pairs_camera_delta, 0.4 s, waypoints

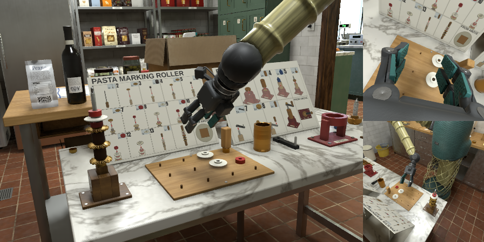R 48 -2 826, -35 54 77, 84 -18 51, 65. Camera 373, -4 -96 -27

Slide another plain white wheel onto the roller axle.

position x=+53 y=+65 z=+59 rotation rx=+0.1 ry=+0.1 rz=+0.0
